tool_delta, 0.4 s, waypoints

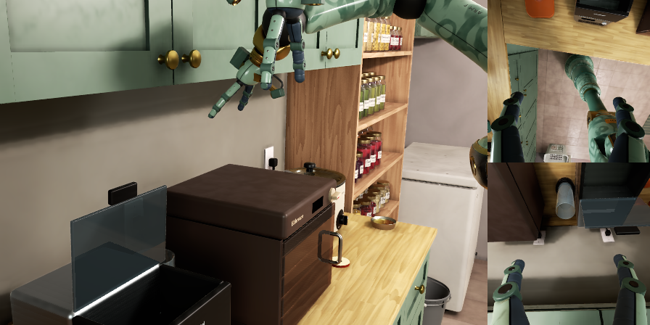R -26 110 836, -50 82 28, -47 1 -88, 83, tips 0 -50 96, 0 49 97. L 41 32 500, 0 100 0, 41 0 91, 83, tips 0 50 96, 0 -49 97. Camera 638, 0 24 97, 100 -1 0

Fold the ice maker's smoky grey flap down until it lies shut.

R481534616501468503500 L500500500
